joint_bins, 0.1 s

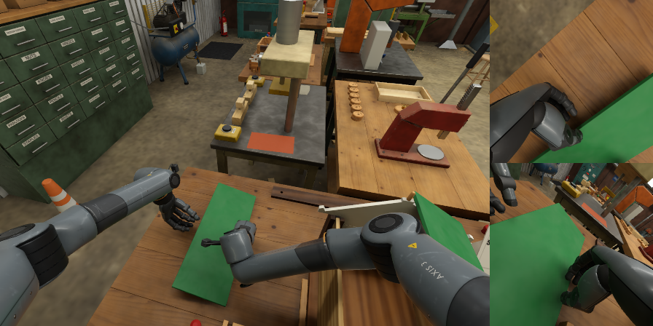R joints 57 20 -105 77 20 -65 121, 537 14 29, 1 0 -100, 97 -25 1, 21, tips 16 27 124, 25 64 124, 6 66 125, -14 66 121. L joints 47 37 -62 57 85 -66 95, 605 184 66, -20 -79 -58, -15 -56 82, 26, tips 17 -25 124, 25 -68 125, 6 -68 125, -14 -68 121. Torso joints 837. Base. Head 0 43. Camera 131 1 778, 73 0 -68, 0 -100 0

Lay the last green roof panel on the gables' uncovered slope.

128 128 128 128 128 128 128 60 128 128 128 128 128 128 128 128 128 128 128 128 127 126 127 130 125 130 132 69 128 128 128 128 128 128 128 128 128 128 128 128 128 128 128 128 128 128
